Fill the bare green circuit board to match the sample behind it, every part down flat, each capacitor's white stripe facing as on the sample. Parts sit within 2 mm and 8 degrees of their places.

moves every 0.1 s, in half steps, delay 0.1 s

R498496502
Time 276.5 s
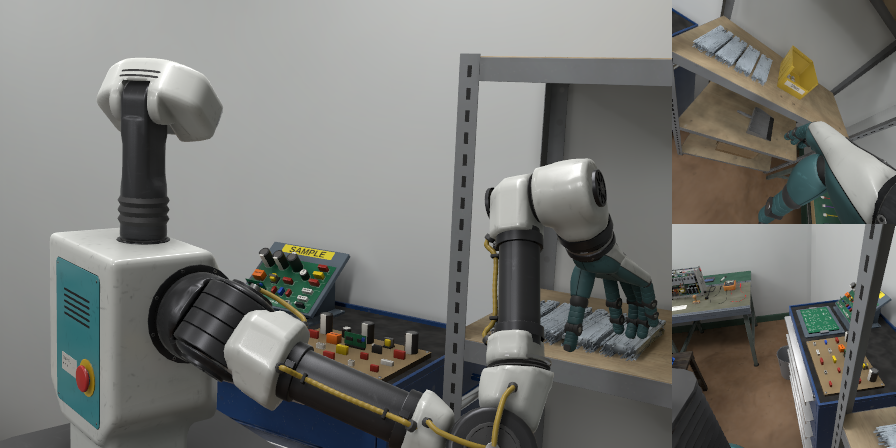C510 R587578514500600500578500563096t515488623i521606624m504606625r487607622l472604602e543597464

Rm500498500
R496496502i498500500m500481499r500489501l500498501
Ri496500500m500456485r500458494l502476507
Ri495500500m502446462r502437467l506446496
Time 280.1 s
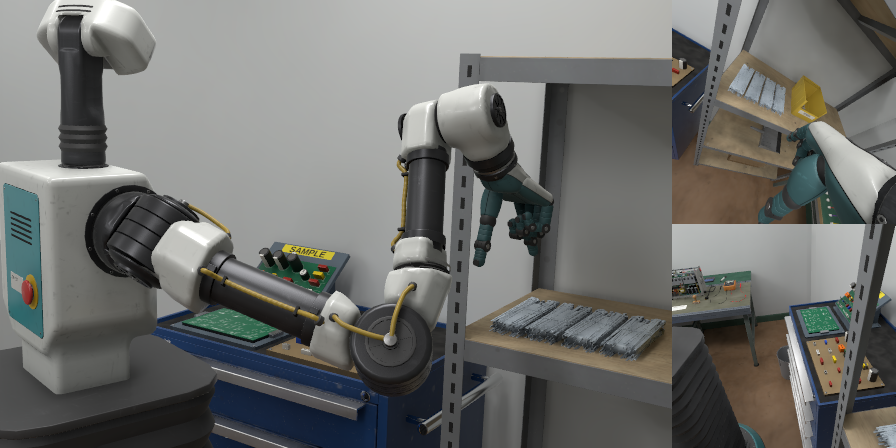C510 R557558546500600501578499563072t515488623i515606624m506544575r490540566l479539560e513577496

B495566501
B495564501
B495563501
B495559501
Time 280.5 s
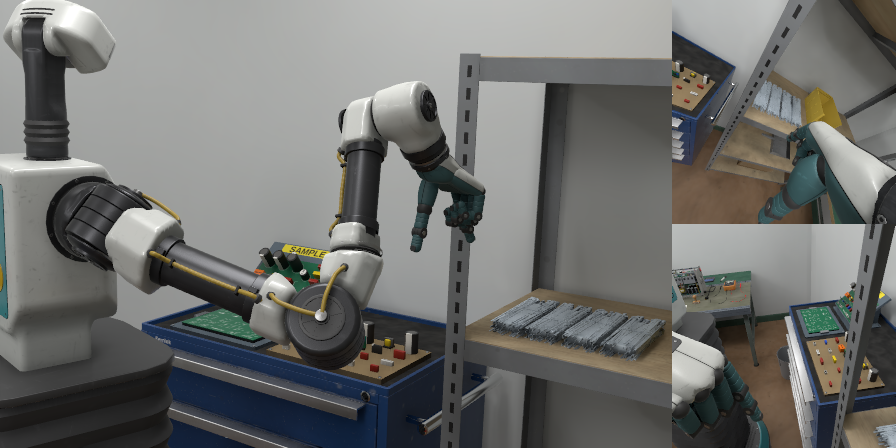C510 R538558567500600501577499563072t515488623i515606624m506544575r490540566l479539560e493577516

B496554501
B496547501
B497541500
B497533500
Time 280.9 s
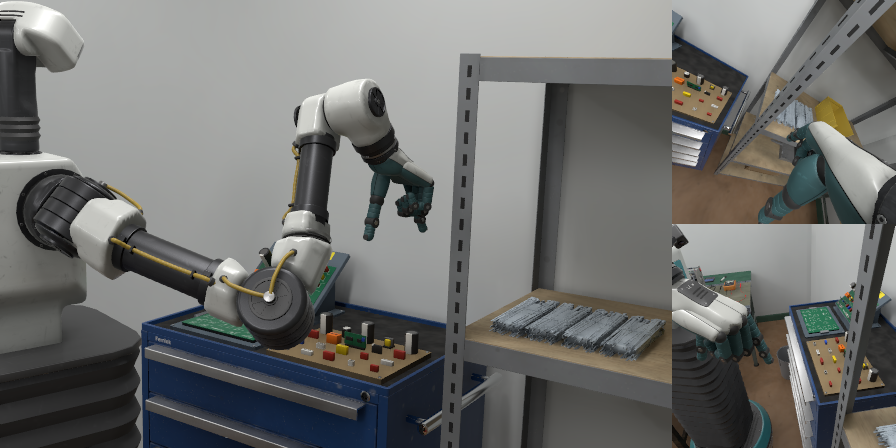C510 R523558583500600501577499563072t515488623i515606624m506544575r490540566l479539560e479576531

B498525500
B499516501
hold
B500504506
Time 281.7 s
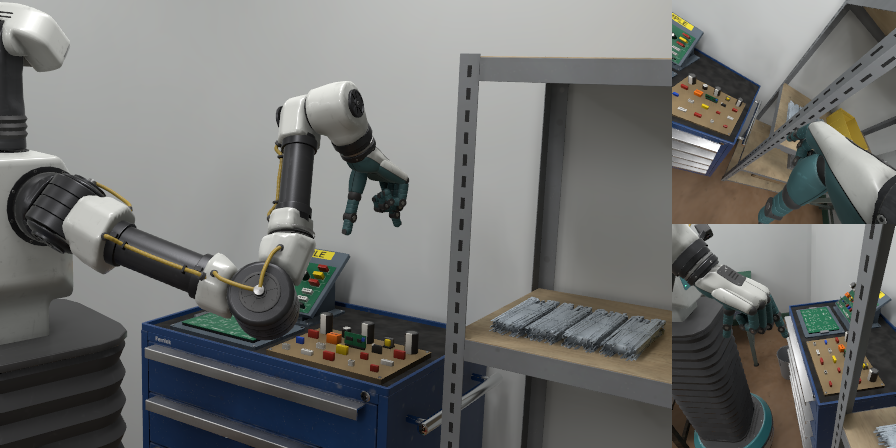C510 R514558605500600501571499570072t515488623i515606624m506544575r490540566l479539560e474577553

B495536565
B495539571
B495539574
B494538573
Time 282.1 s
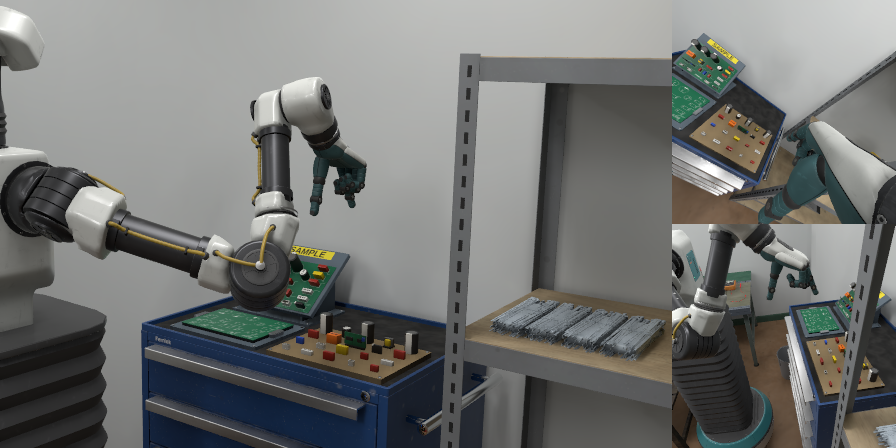C510 R496558648500600501555499584072t515488623i515606624m506544575r490540566l479539560e468577586

B494537570
B495534564
B496530555
B497523544
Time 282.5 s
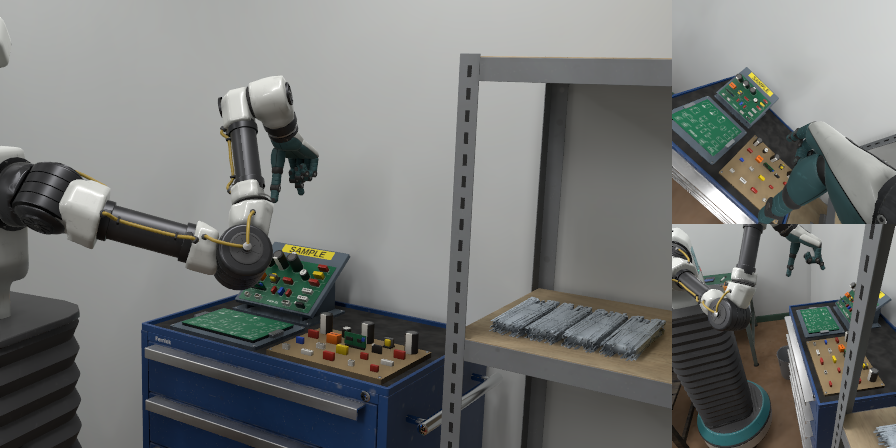C510 R472558681500600501538500593072t515488623i515606624m506544575r490540566l479539560e457577615

B499516531
B500509516
hold
hold
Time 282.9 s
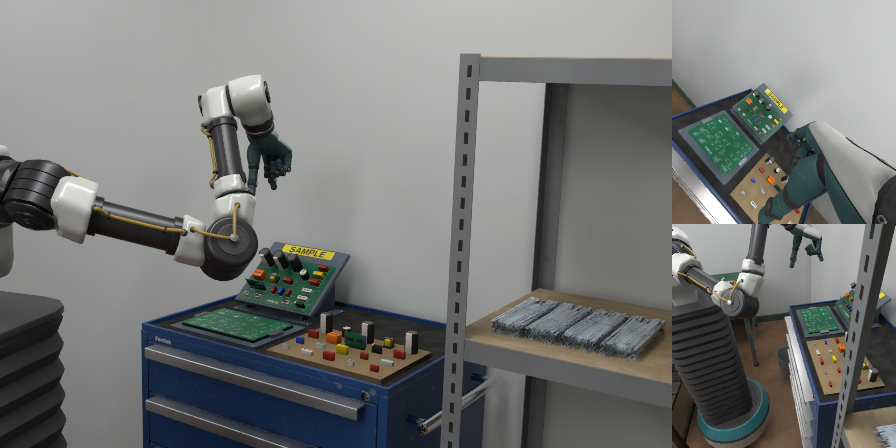C510 R464558690500600501532500595072t515488623i515606624m506544575r490540566l479539560e453576623

hold
hold
hold
hold
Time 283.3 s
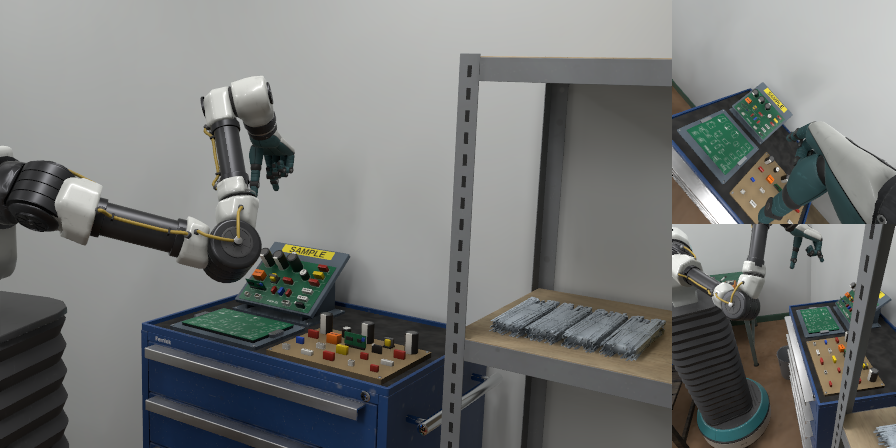C510 R464558689500600501532499595072t515488623i515606624m506544575r490540566l479539560e453577624

hold
hold
hold
R500500504t500511501i500489501
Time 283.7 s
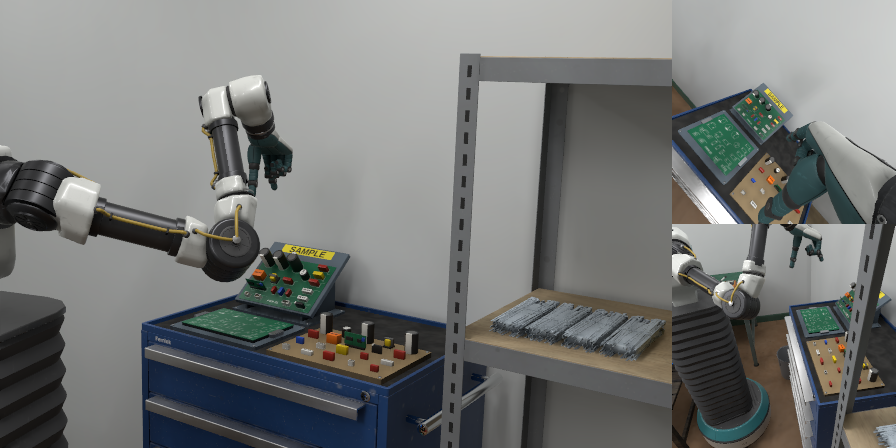C510 R464558690500600501532499595071t515488623i515605624m506544575r490540566l479539560e453577624

R505506509500498498500
R512514517t500513501i500486501
R519524522500496498500t500512500i500487500
R527536529500496496500t500513500i500487500
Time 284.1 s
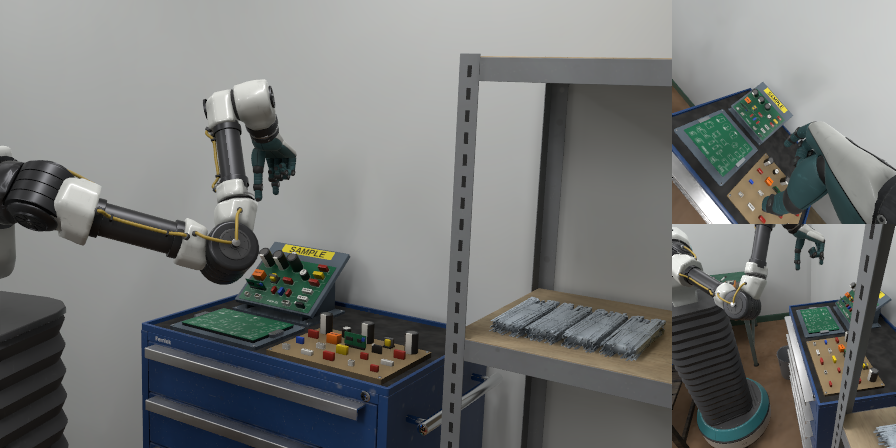C510 R467561693500600501531499595048t515503625i515588625m506544575r490540566l479539560e452579626

R536546536499494494500t500504500i500499500
R543556541499492494500t500513499i500488499m500500498r500501499l500500499
R545566545499492494500t500504500i500497500m500500499r500501500
R547576545499492492500t500503500
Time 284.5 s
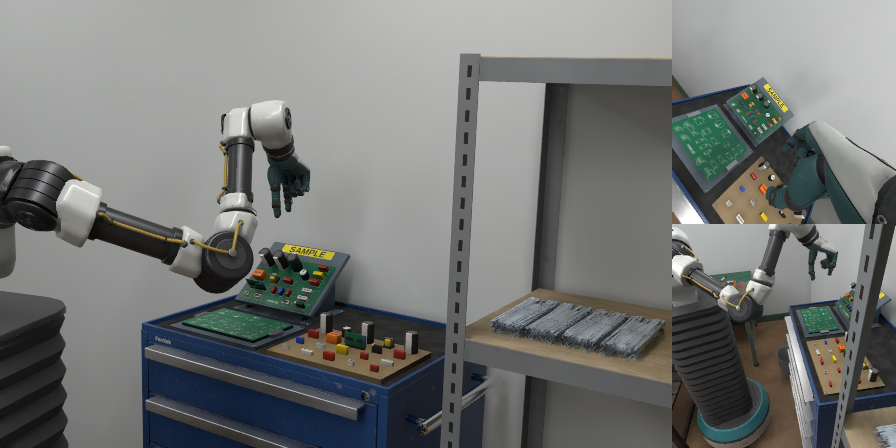C510 R477574701504600500526499597030t515516624i515577625m506544573r490540566l478539559e448585631

R545580543501492492500m500500501
R543582539501492492500i500501500l501500501
R539586538501492492500
R536590536501490490500
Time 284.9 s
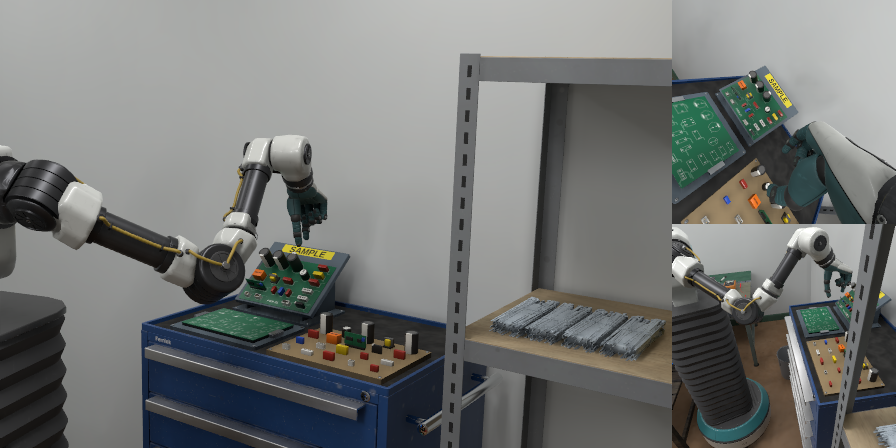C510 R486592710509600500519498598032t515514624i515579625m506544574r490541566l479539560e443592634

R532590531501490490500
R527590527501492492500
R523588524501492494500
R518580518501492494500
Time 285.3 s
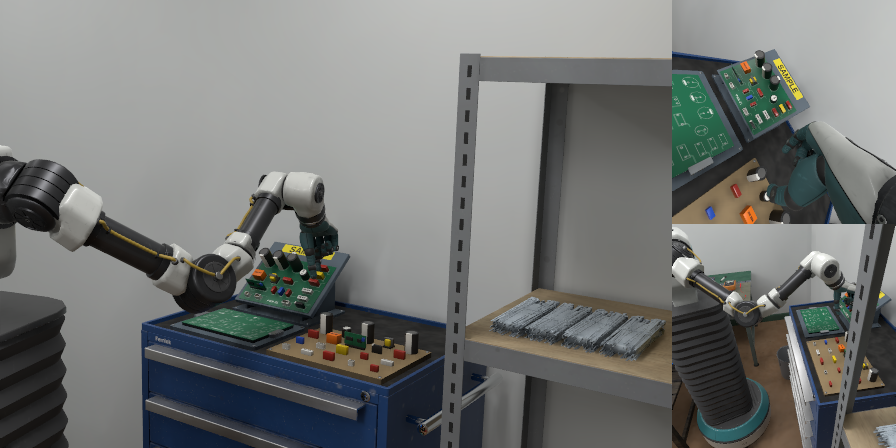C510 R493611716513599501513497599032t515514624i515579625m506544574r490541566l479539560e438597637

R514568515501494494500
R509554509501496494500
R505540506502496496500
R502524502
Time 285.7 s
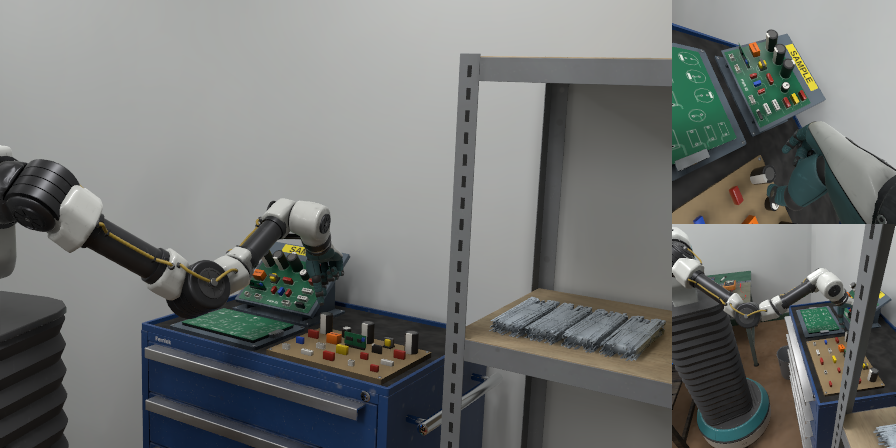C510 R496625719517599502508496600032t515514624i515579625m506544574r490541566l479539560e436599638

R500514502500498498500
R498506500
hold
hold
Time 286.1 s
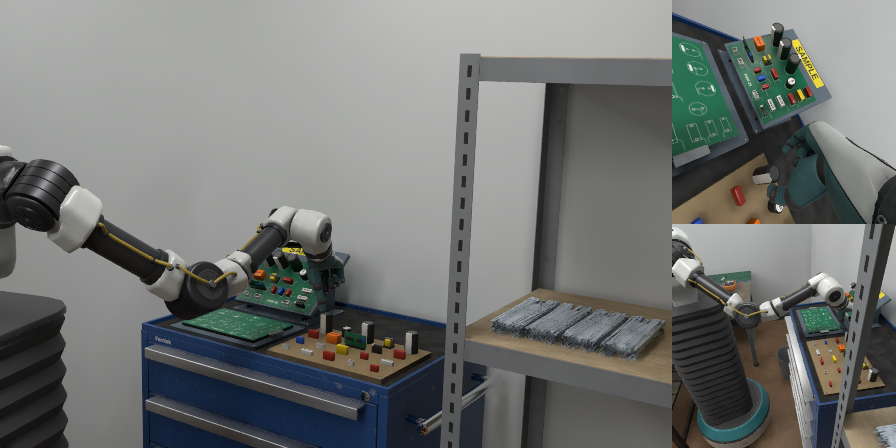C510 R497627719518598502508497600032t515514624i515579625m506544574r490541566l479539560e435600638

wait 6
R494494499
R494492499
hold
hold
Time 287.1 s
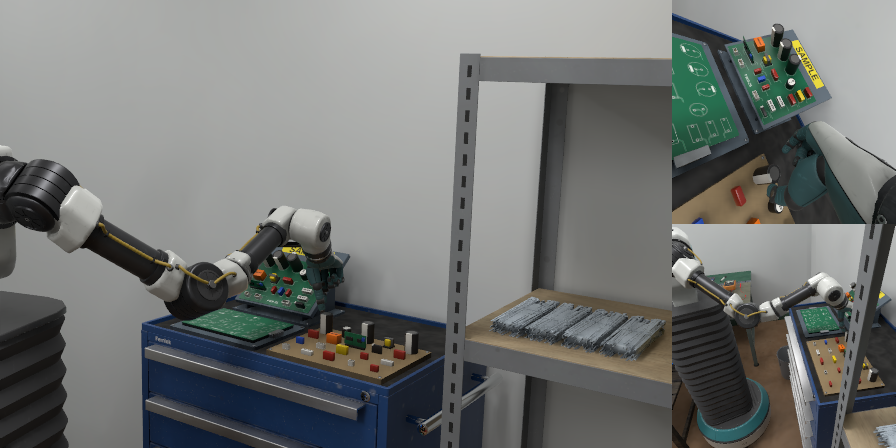C510 R496626719518598502508497600032t515514624i515579625m506544574r490541566l479539560e435600638

hold
R500490496t500501500i500499500
R504488496t500510499i500491499m500500499r500500499l500500499
R506502495t500503500i500497500m500499500r500499500
R505520493t501513498i501488498m500500499r500500499
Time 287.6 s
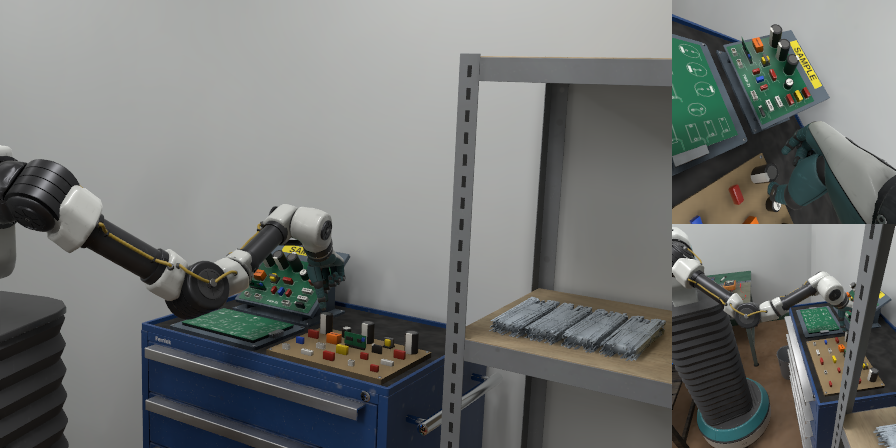C510 R497626719518598502508497600024t515520624i515574625m506544574r490540566l479539559e436599638

R504524496t500497500i500502500m500500501r499500500
R500516498l500500501
R496506498i499506501
R496502498
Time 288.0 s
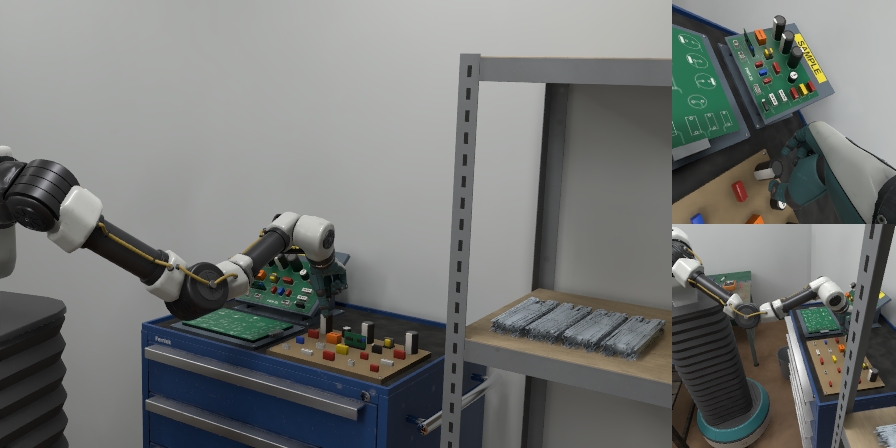C510 R498630718517598502508497600027t515518624i515576625m506544575r489540566l479539560e435600637

Rr501500500
hold
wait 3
R498508498502502500500t500505500i500495500
R498518498
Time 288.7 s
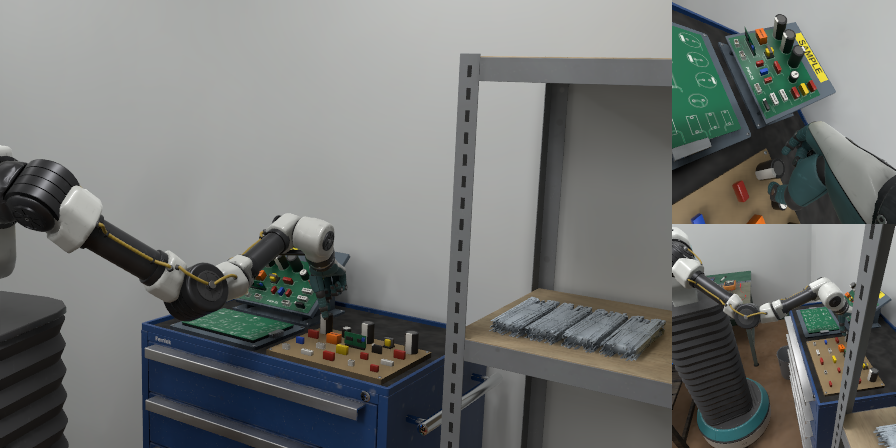C510 R498631718518598502508496600028t515517624i515576625m506544575r490540566l479539560e435600637

R498518498
Rt500504500i500496500
R496500498i500496500
Rt500503500i500496500
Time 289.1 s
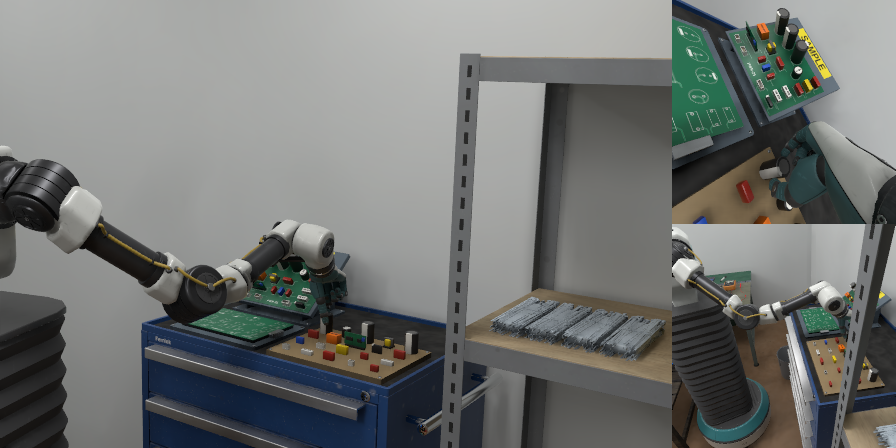C510 R498634718517598503509496600019t515523624i515571625m506544575r490540566l479539560e435601637

Rt500503500i500496500
R498494498t500504500i500496500
Rt500501500i500495500
R498494498t500502499i500497499m500500499l500500499
R498488498t500506498i501493498m500500497r500500497l500500497
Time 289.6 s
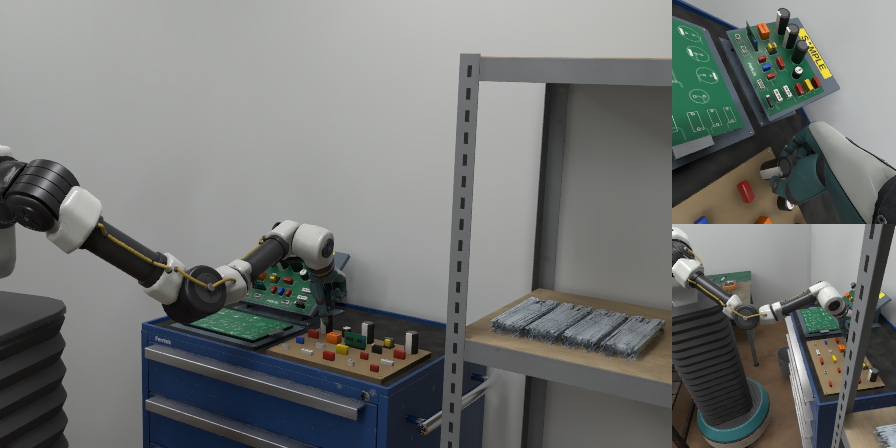C510 R498634718517598503509496600015t515525624i515567626m506544575r490540566l479539560e435601637

R494480499t501508498i501495498l501500497
R485472506i500494499m500500497r500500497
R471468513i500494499m500500497r500500497l501501497
R450470524t500507499m500500497
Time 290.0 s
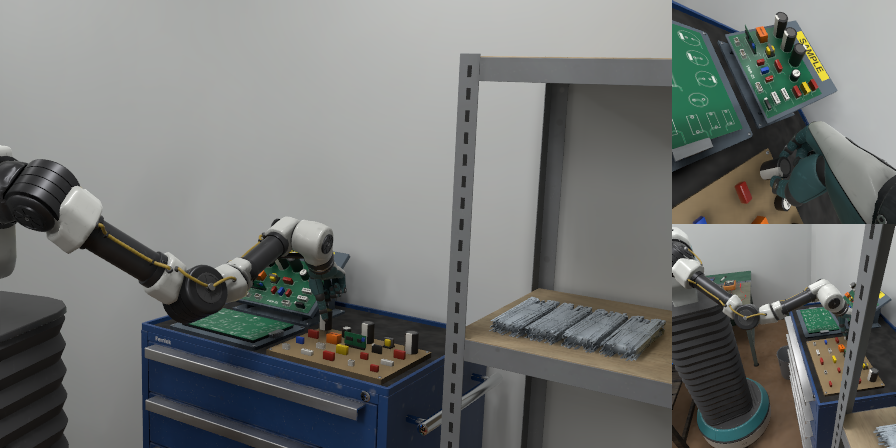C510 R496630720518598503509496600014t515526624i515566625m506544570r491540562l479539556e434601638

R433476532m500500497r499500497l500500498
R416484542m500500497r499500497l500500498
R407486549
R401490551m500500497r500501498l500501499
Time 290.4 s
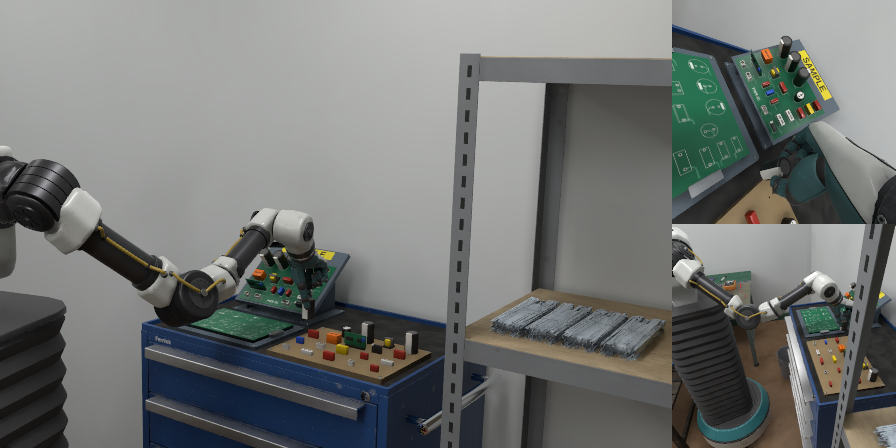C510 R482627727518598503509496600014t515526624i515566625m506544567r490540559l479540554e426607643

R399492550
R397496552
R399496552
R401498551m500501500r500501499l500501499
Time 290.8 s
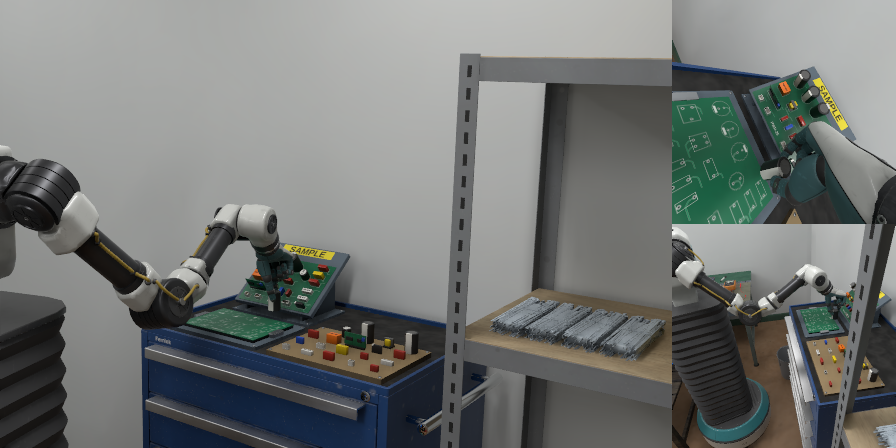C510 R462627738518598503509496600014t515526624i515566625m506544565r490541558l478540553e411611653

R405500547
R416504542
R428506536
R443508527
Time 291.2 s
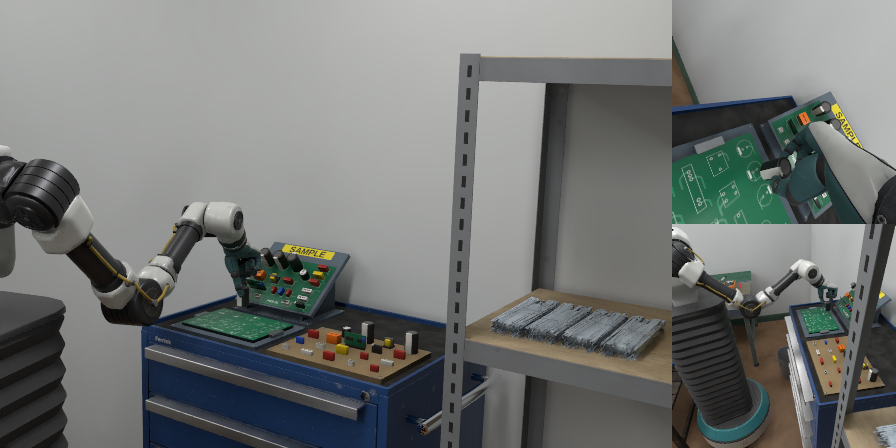C510 R444628748518598503509496600015t515526624i515566625m506545564r490542557l478541552e396611660

R456508519
R473508511
R487510506
R494508501
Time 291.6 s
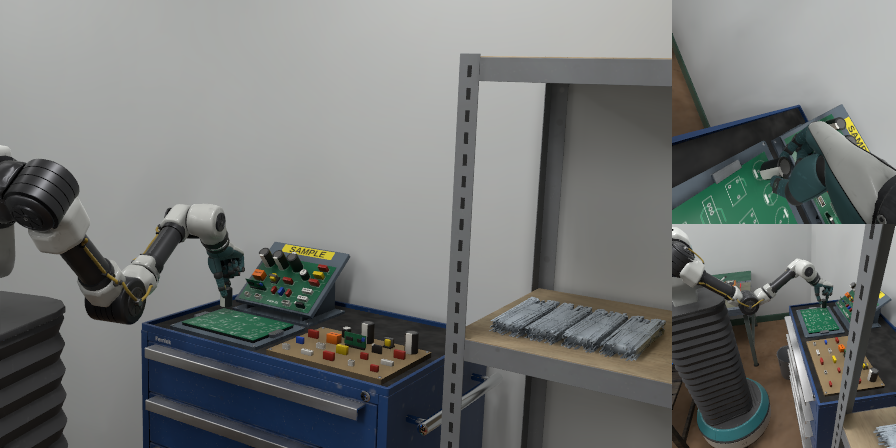C510 R436630752518598502509496600015t515526624i515566625m506545564r490542557l478541552e391612662

hold
hold
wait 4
R496498498
R496500498502502500500
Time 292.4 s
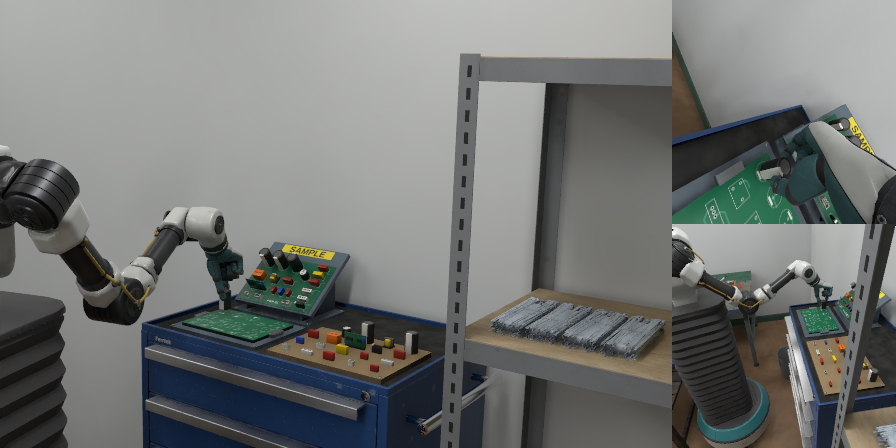C510 R436631752518598503509496600015t515526624i515566625m506545564r490542557l478541552e391612662

R496500498
R498500498
R496498498
R496498498
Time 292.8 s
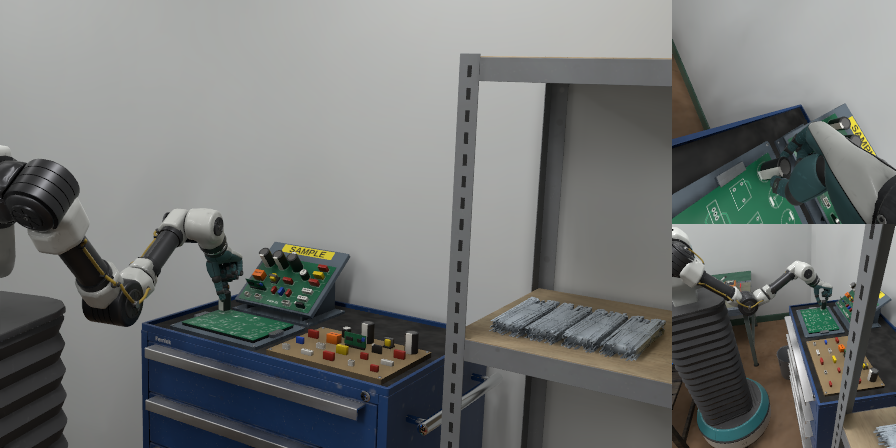C510 R435632752517598503510495599015t515526624i515566625m506545564r490542557l478541552e391612661

R496498498
R498498498
hold
R498498498
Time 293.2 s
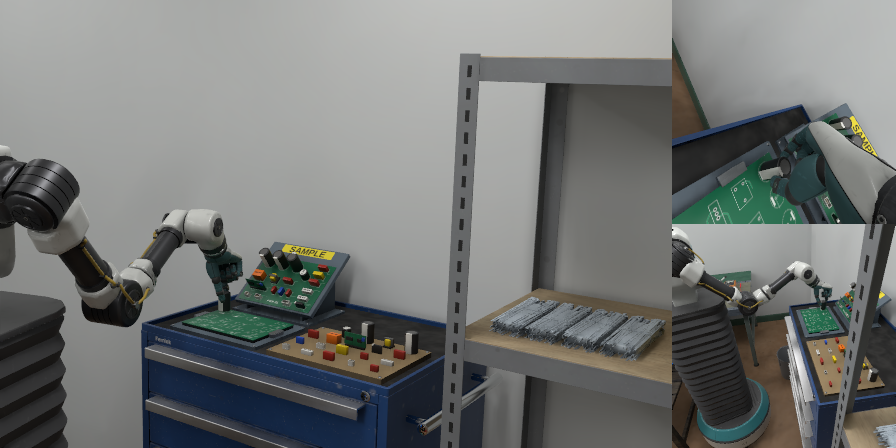C510 R435632752517598503510495599015t515526624i515566625m506545564r490542557l478541552e390612661

hold
hold
R498494500
R498490500
R498488498
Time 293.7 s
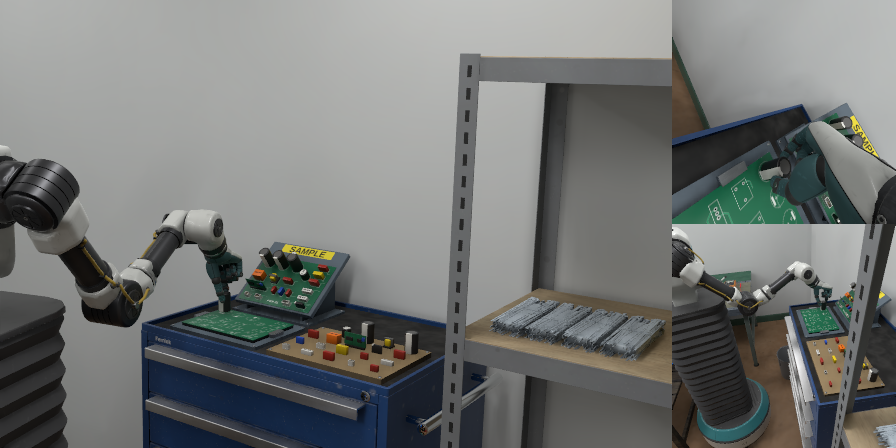C510 R435632752517598503510495599015t515526624i515566625m506545564r490542557l478541552e391612661

hold
R498494498
hold
hold
hold
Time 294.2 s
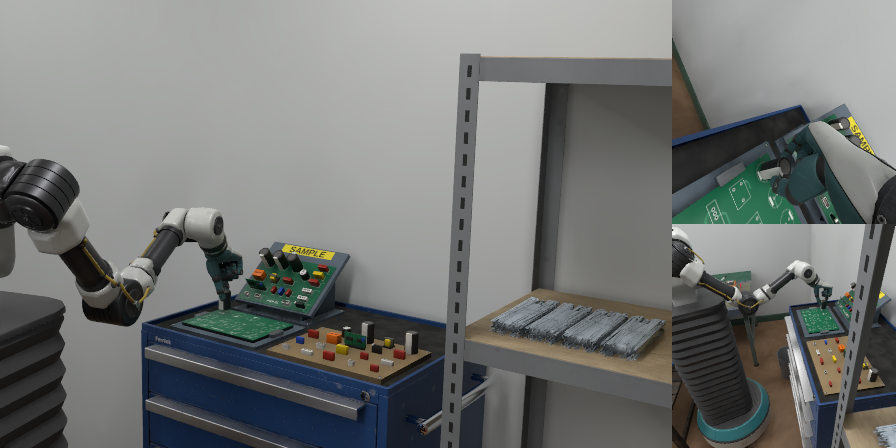C510 R436631752517598503510495599015t515526624i515566625m506545564r490542557l478541552e391612661

hold
R496498498
hold
R498500498
hold
R498500498
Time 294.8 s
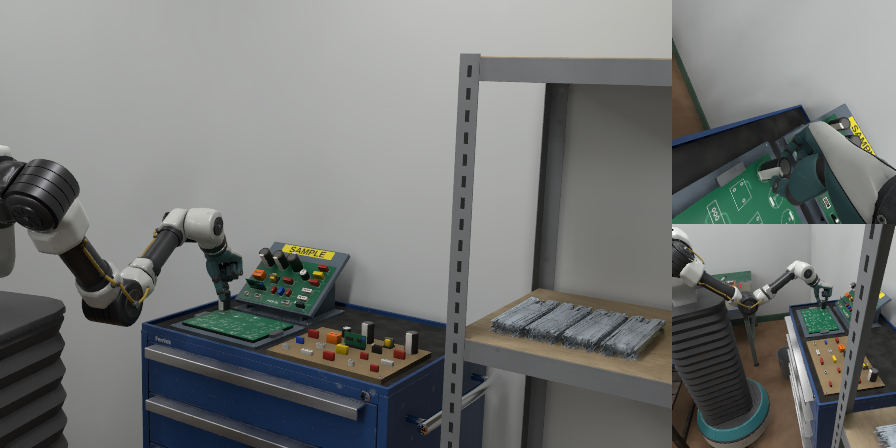C510 R436632752517598503510495599015t515526624i515566625m506545564r490542557l478541552e391612661

R496498498
hold
R498496498
hold
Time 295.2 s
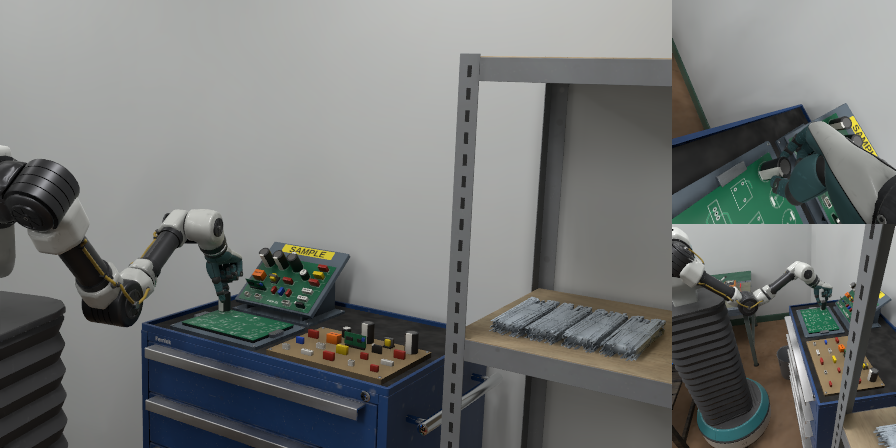C510 R436632752517598503510495599015t515526624i515566625m506545564r490542557l478541552e391612661

R498498500
hold
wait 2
R498500498
R498502498
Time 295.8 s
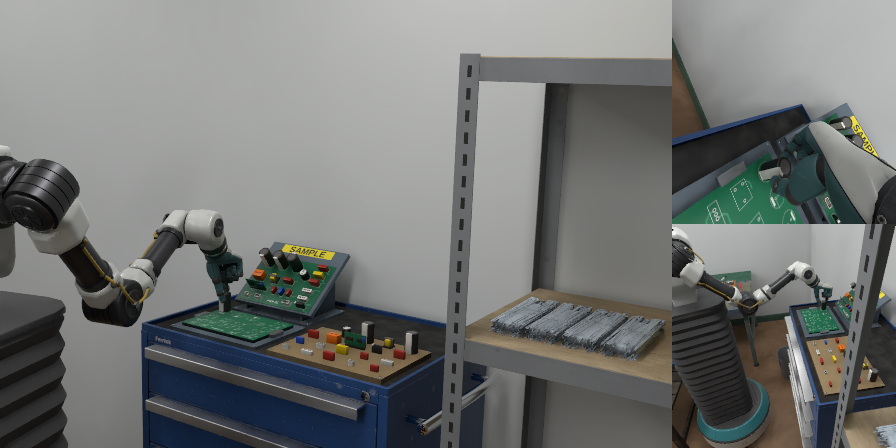C510 R436633752518598503510495599015t515526624i515566625m506545564r490542557l478541552e391612661

R498502498
hold
hold
hold
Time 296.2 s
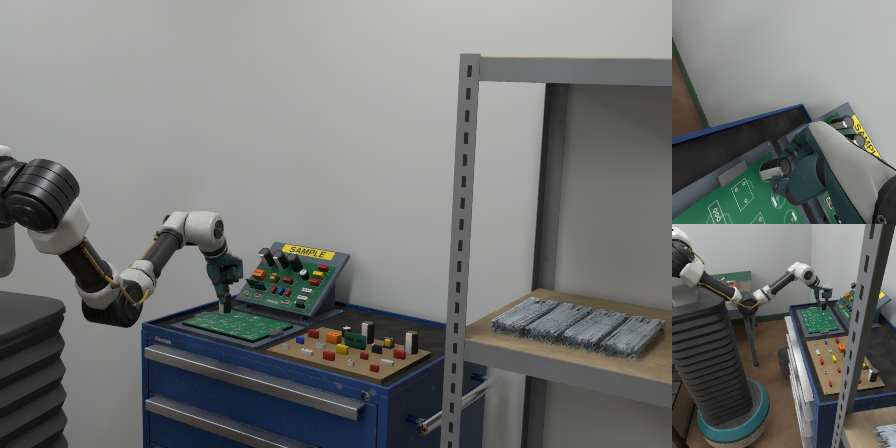C510 R436633752517598503510495599015t515526624i515566625m506545564r490542557l478541552e391613661

Rt500503499i501496499
Rt499500500i500499500
R496494498t500498500i500502500
Rt500496500i500505500
Rt501492500i500510500m500500502r500500502l500500502
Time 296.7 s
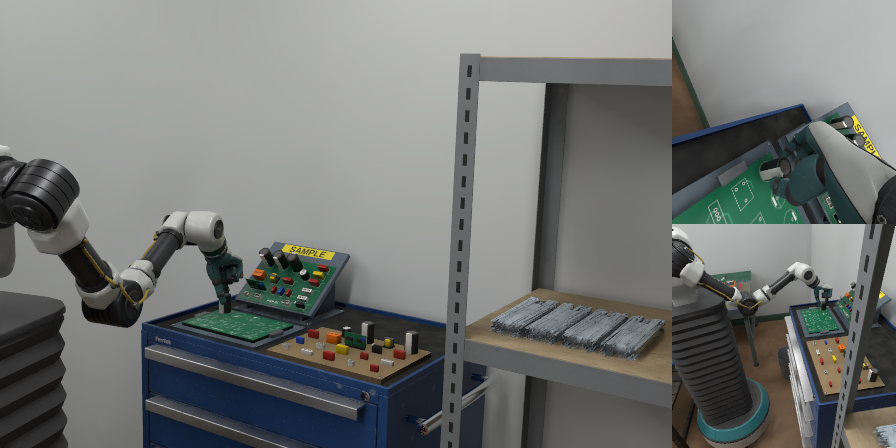C510 R435633752518598503510495599020t515522624i515570626m506545565r490542557l478541552e390613661

R498496498t501494500i500508500m500499505l501498503
Rt500496500m500500506r500499506l500499502
Rm500500506r500499504l501498503
Rm500500504r500500504l501498503
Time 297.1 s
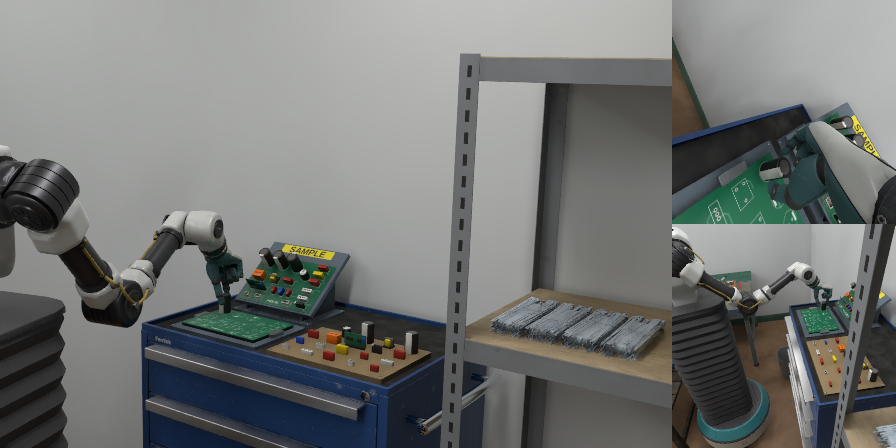C510 R435633752517598503510495599028t515517624i515577626m506544572r490541563l479539556e390613661

Rm500499503r500500502
R498492498r500500502l500500502
R498486498m500500501r500500502
R504478496502500498500
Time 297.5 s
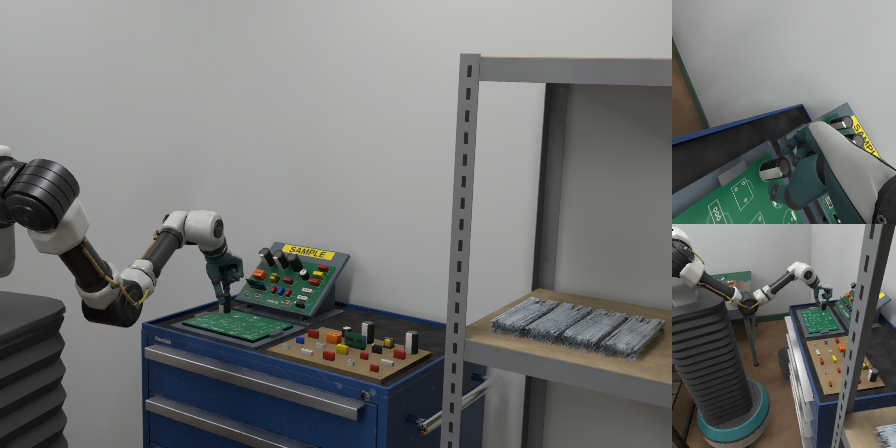C510 R436632752518598503510495599028t515517624i515577626m506543574r490541565l479539558e391612661

R515472488r500499501l500500501
R530470479500500498500i500499500
R547472471
R564478461498500496500
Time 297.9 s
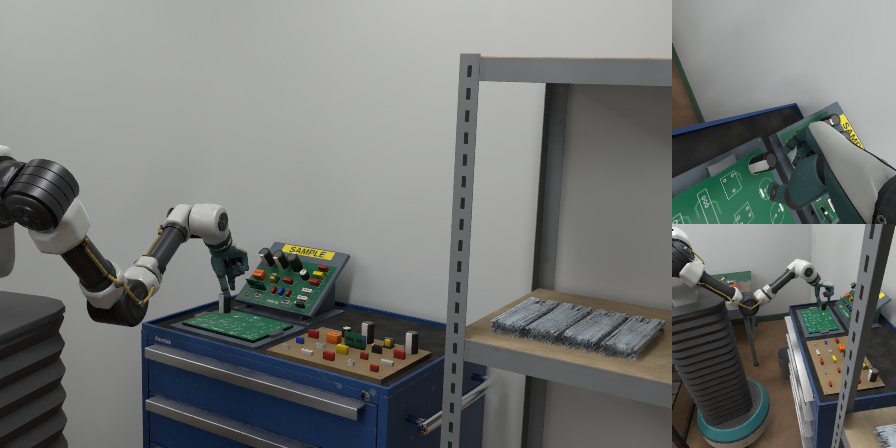C510 R442627748519598504509495599028t515517624i515576626m506544574r490540566l479538559e396612660

R575482453499500494500
R583486448499500494500
R586488446499500494500
R588490446499500494500
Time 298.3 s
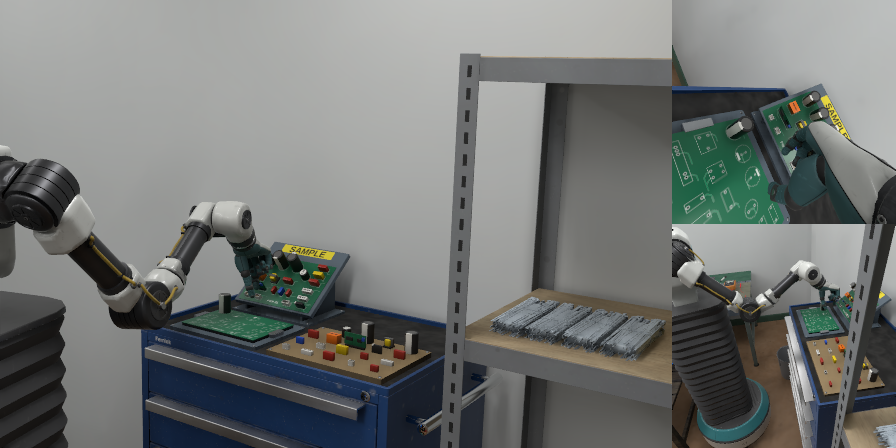C510 R460625738523597503509495599028t515517624i515576626m506544574r490540566l479538559e410612652

R586494446499500494500
R586494446
R588494446499500494500
R589496448499500494500
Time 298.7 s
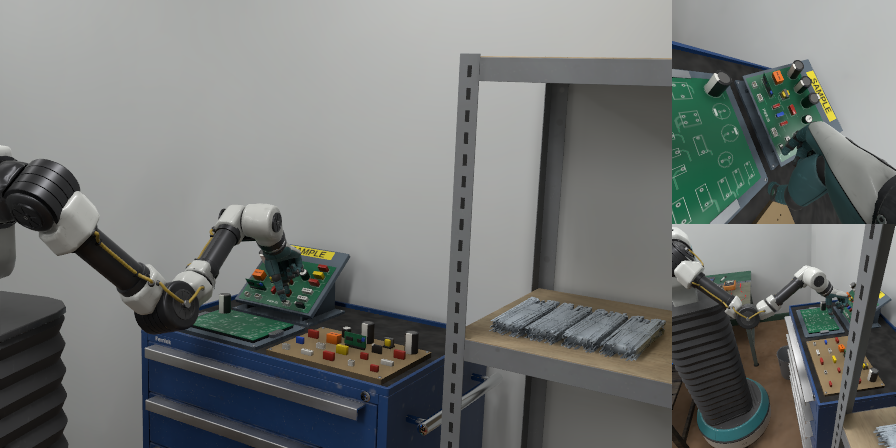C510 R481624725527596502509495599028t515517624i515576626m506544574r490540566l479538559e424609642

R587500448499500494500
R586500446499500494500
R586500446499500494500
R586500446499500494500
